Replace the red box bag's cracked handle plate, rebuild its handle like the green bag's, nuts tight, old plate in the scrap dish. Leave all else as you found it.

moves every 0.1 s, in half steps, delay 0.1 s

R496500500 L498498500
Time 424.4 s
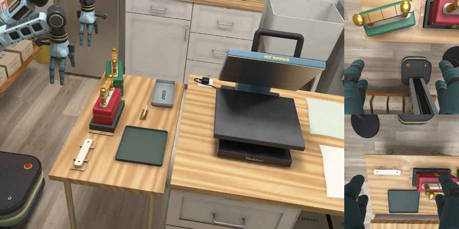C537 R414684547500600500510500600112t519434631i519566631m481566631r481434631e345661535 L421694644500600500490500400112t519566631i519434631m481434631r481566631e353660675

R496494500e504500502 L498494500
R496482500e504486502 L496482500e502484496
R496464500e504468502 L496464500e502468498
R496448500e505458507 L496446500e503454494
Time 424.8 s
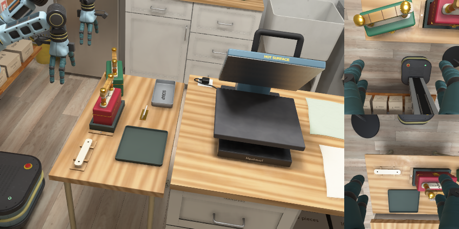C537 R414682547500600500510500600112t519434631i519566631m481566631r481434631e345660535 L421692644500600500490500400112t519566631i519434631m481434631r481566631e354659675

R496436500e511458515 L496434500e505448490
R496438500e511458515 L496436500e505448490
R496442500e509456511 L498442500e505450494
R496448500e506454505 L498446500e504450496
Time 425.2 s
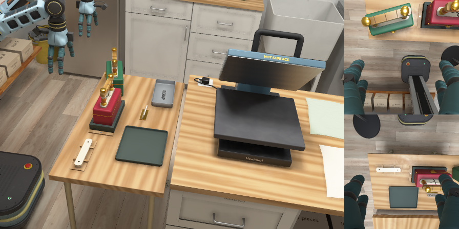C537 R414673547500600500510500600112t519434631i519566631m481566631r481434631e346652537 L420683644500600500490500400112t519566631i519434631m481434631r481566631e353650675

R496450500e504452502 L498448500e504450496
R496454500e500448496 L496454500e504452500
R496466500e495450487 L496466500e502458504
hold
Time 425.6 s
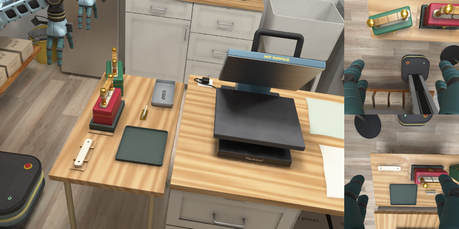C537 R414663547500600500510500600112t519434631i519566631m481566631r481434631e346643537 L421673644500600500490500400112t519566631i519434631m481434631r481566631e354641675

hold
hold
hold
L496500500
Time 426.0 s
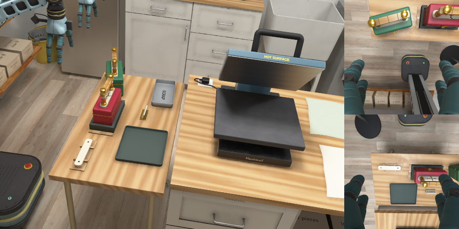C537 R414662547500600500510500600112t519434631i519566631m481566631r481434631e345638535 L421672644500600500490500400112t519566631i519434631m481434631r481566631e353637676

L492508501500496502500
L486524503499486508500e509514513
L475544506499474514500e511524529
L463564507498462518500e514536547
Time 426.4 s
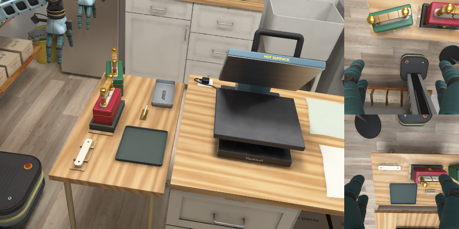C537 R414661547500600500510500600112t519434631i519566631m481566631r481434631e345638535 L420673644498600500493500400112t519566631i519434631m481434631r481566631e354638677

R496500500 L449578509500450522500e512548563
L432584514504440522500e509560575
L420582519506432521500e500570586
L412574522511424515500e492576590
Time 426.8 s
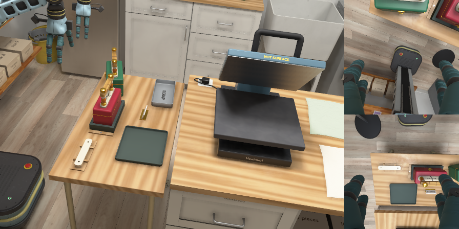C537 R414661547500600500510500600112t519434631i519566631m481566631r481434631e345638535 L410688646485599498526502403112t519566631i519434631m481434631r481566631e355645687

L407564527511418509500e479580592
L407554531514414501500e468582589
L408546536514412495500e458582584
L414536540515412489500e449574576
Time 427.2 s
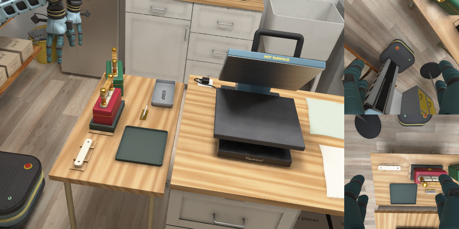C537 R414661547500600500510500600112t519434631i519566631m481566631r481434631e345638535 L395699651483599497568509427112t519566631i519434631m481434631r481566631e351658704

L422530541513416485500e444566567
L432524538512422483500e445552553
L443518531509432485500e450540542
L456512524507446487500e461530529
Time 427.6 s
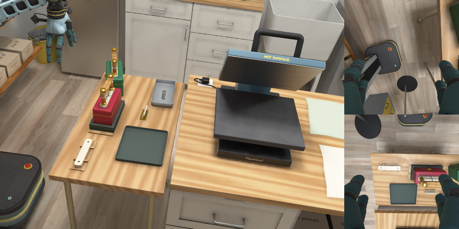C537 R414661547500600500510500600112t519434631i519566631m481566631r481434631e345639535 L382705658494600498595505469112t519566631i519434631m481434631r481566631e342670716

L470508515505464490500
L483504508
hold
L496498500500498500500
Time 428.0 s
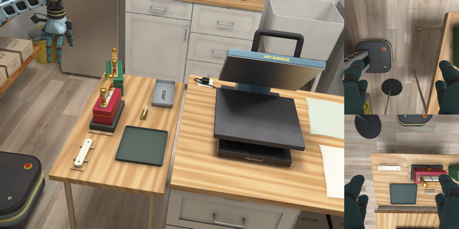C537 R414661547500600500510500600112t519434631i519566631m481566631r481434631e345639535 L378706661500600500599500490112t519566631i519434631m481434631r481566631e336674720

hold
hold
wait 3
L496498496
hold
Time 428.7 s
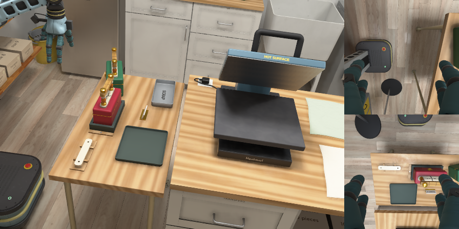C537 R414661547500600500510500600112t519434631i519566631m481566631r481434631e345639535 L377706661500600500600500490112t519566631i519434631m481434631r481566631e335675721

hold
hold
Rt500502500i500498500m500498500r500502500 Lt500498500i500502500m500502500r500497500
Rt500512500i500488500m500488500r500512500 Lt500488500i500512500m500512500r500488500
Lt500488500i500512500m500512500r500488500
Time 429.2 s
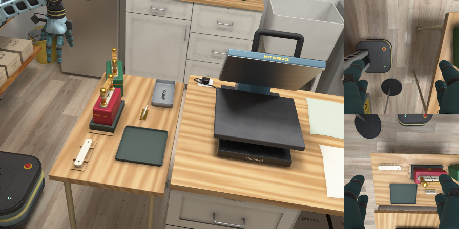C537 R414661547500600500510500600112t519434631i519566631m481566631r481434631e345639535 L377706661500600500600500490112t519566631i519434631m481434631r481566631e336674720

Rt500511500i500489500m500489500r500511500 Lt500489500i500511500m500511500r500489500
Rt500511499i500490499m500490499r500510499 Lt500489500i500511500m500511500r500489500
Rt500511500i500489500m500489500r500511500 Lt500489500i500511500m500511500r500489500
Rt500511500i500489500m500489500r500511500 Lt500489500i500511500m500511500r500489500
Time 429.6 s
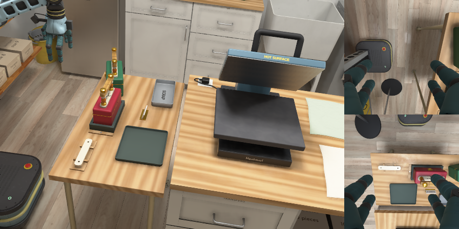C537 R414661547500600500510500600090t519447631i519553632m481553632r481447632e345639535 L377706661500600500600500490090t519553631i519446631m481446631r481553631e336674720

Rt500512500i500488500m500488500r500512500 Lt500489500i500511500m500511500r500489500
Rt500512500i500489500m500489500r500511500 Lt500489500i500511500m500511500r500489500
Rt500512500i500489500m500489500r500511500 Lt500490500i500511500m500511500r500489500
Rt500505500i500488500m500488500r500512500 Lt500495500i500505500m500505500r500495500
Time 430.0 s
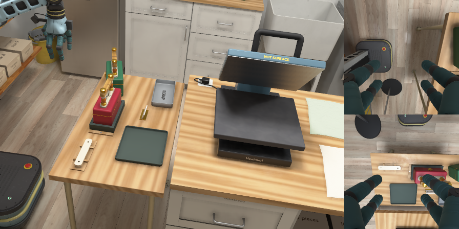C537 R414661547500600500510500600058t519464631i519539631m481539631r481461631e345639535 L377706661500600500600500490060t519537631i519461632m481461632r481539631e336674720

Rt500505500i500495500m500495500r500505500 Lt500496500i500505500m500505500r500495500
Rt500504500i500495500m500495500r500505500 Lt500494499i500508499m500508499r500492499
Rt500507499i500491498m500491498r500509498 Lt500499500i500502500m500502500r500498500
Rt500502500i500498500m500498500r500502500 Li500502500m500502500r500499500
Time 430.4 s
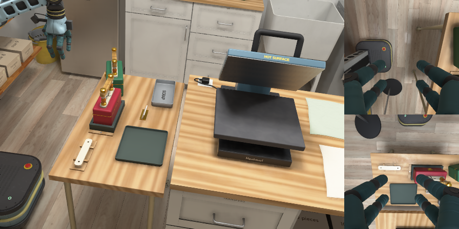C537 R414661547500600500510500600042t519472631i519530632m481530632r481470632e345639535 L377706661500600500600500490045t519530631i519468631m481468631r481531631e336674720

Ri500499500m500499500r500501500 Lt500502500
hold
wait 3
R494500497
R492500497
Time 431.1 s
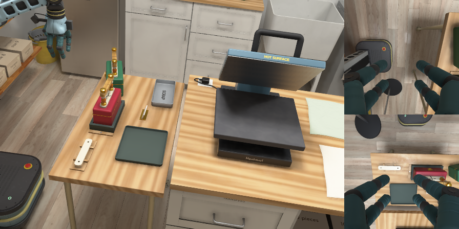C537 R414661547500600500510500600036t519474631i519526631m481526631r481474631e345639535 L377706661500600500600500490044t519530631i519470631m481470631r481530631e336674720

hold
hold
hold
hold
R496504500
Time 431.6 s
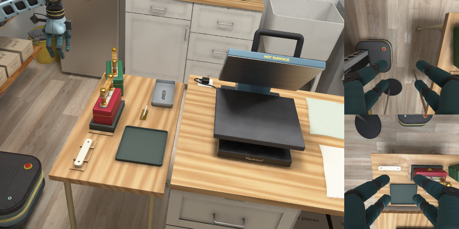C537 R413661547500600500510500600036t519474631i519526631m481526631r481474631e345638534 L377706661500600500600500490044t519530631i519470631m481470631r481530631e336674720

R493522505499500506500
R491552515499498514500
R483586531498494522500e520526480
R469612547497490528500e523536468
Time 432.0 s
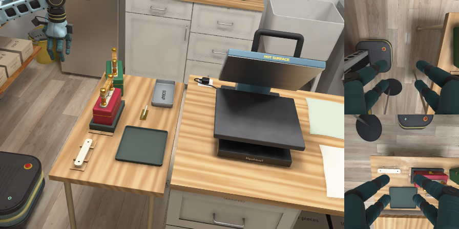C537 R413665548497600500510501600036t519474631i519526631m481526631r481474631e345638534 L377706661500600500600500490044t519530631i519470631m481470631r481530631e336674720

R452628564495486530500e526546458
R433628576496482526500e527552452
R416616583496476518500e525558448
R402594583497474506500e521562444 L496498500
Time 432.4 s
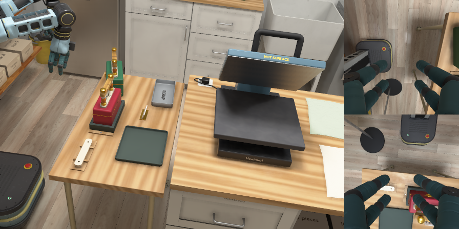C537 R406686558480598496502505600036t519474631i519526631m481526631r481474631e349645527 L377706661500600500600500490044t519530631i519470631m481470631r481530631e336674720

R398570577503474494500e515564443
R401544567507476485500e511564445
R409524554512480477500e507558450
R422510541515486473500e502552456
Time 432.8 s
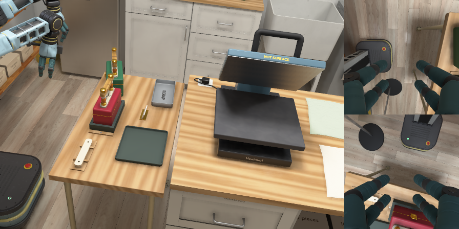C537 R388701574484598492484505599036t519474631i519526631m481526631r481474631e352655517 L377706661500600500600500490044t519530631i519470631m481470631r481530631e335675721

R437500528514490475500e499542464
R454496518512494481500e498532474
R473496510507496489500e499518486
Re501510494
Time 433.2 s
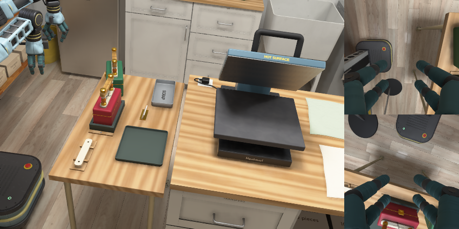C537 R378701579498600498479501598036t519474631i519526631m481526631r481474631e351663510 L377706661500600500600500490044t519530631i519470631m481470631r481530631e335674721

hold
R496500500
hold
hold
hold
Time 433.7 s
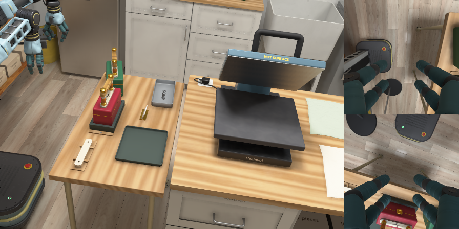C537 R377701579500600500479500598036t519474631i519526631m481526631r481474631e351664509 L377706661500600500600500490044t519530631i519470631m481470631r481530631e335674721

B503500500
B509502500
B518503499
B527505498
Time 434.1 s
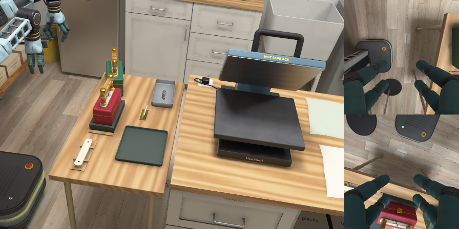C537 R379701579500600500479500598036t519474631i519526631m481526631r481474631e353664510 L379706661501600500600499490044t519530631i519470631m481470631r481530631e337674721

B535506498
B541507499
B546508498
B550509498
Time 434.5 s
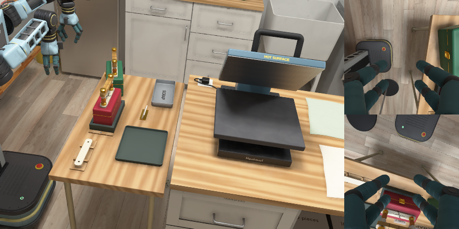C537 R396701580500600500479500598036t519474631i519526631m481526631r481474631e368664510 L397706662500600500599500490044t519530631i519470631m481470631r481530631e353674721

B553509498
B555509498
B555509497
B554509497
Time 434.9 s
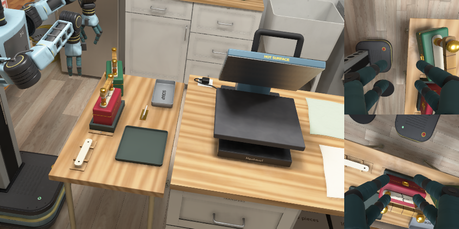C537 R417701581500600500480500598036t519474631i519526631m481526631r481474631e390664511 L418706662500600500599500489044t519530631i519470631m481470631r481530631e377674723

B552509498
B548508498
B542507498
B536506498
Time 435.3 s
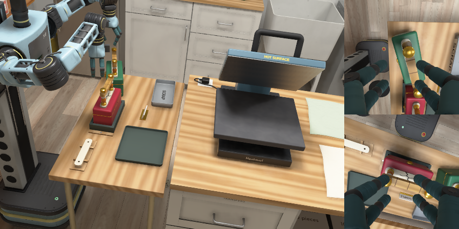C537 R442701582500600500481500598036t519474631i519526631m481526631r481474631e413664512 L444706663500600500599500488044t519530631i519470631m481470631r481530631e401674724

L494496497500500500500 B529505499
L494498497 B521504499
B513503499
hold
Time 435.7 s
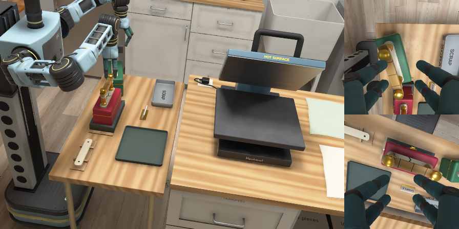C537 R454701582500600500481500598036t519474631i519526631m481526631r481474631e426664513 L456706663500600500599500488044t519530631i519470631m481470631r481530631e415674724

hold
hold
L498498498
hold
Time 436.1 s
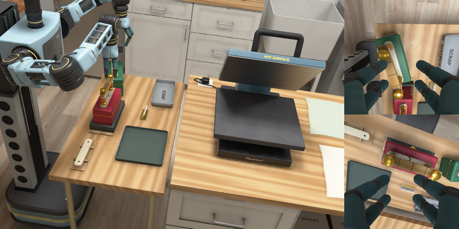C537 R454701582500600500481500598036t519474631i519526631m481526631r481474631e427664513 L456706663500600500599500488044t519530631i519470631m481470631r481530631e416674724

hold
hold
hold
hold
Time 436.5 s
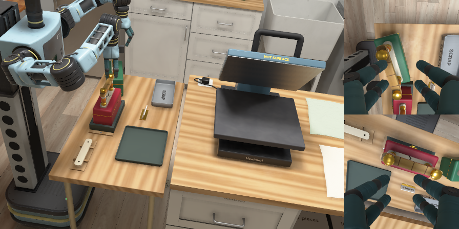C537 R455701582500600500481500598036t519474631i519526631m481526631r481474631e427664513 L457706663500600500599500488044t519530631i519470631m481470631r481530631e416674724

hold
hold
R497504494
R493512487e489496485
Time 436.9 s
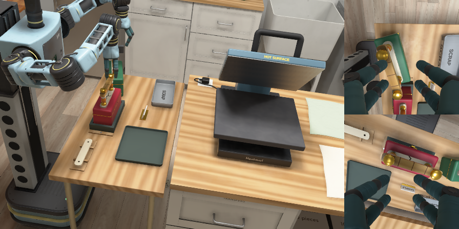C537 R454701582500600500481500598036t519474631i519526631m481526631r481474631e427664513 L457706663500600500599500488044t519530631i519470631m481470631r481530631e416674724

R486524473e479492472
R483536462
R484546460
R485552464
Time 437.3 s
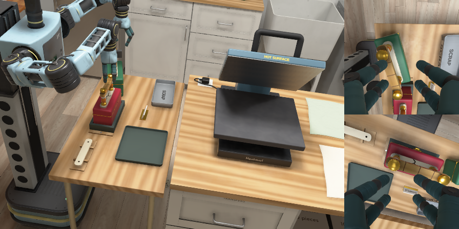C537 R452706577500600500481500598036t519474631i519526631m481526631r481474631e424663509 L457706663500600500599500488044t519530631i519470631m481470631r481530631e416674724

R490550479
R493546489500500500500
R496536496
R498526498
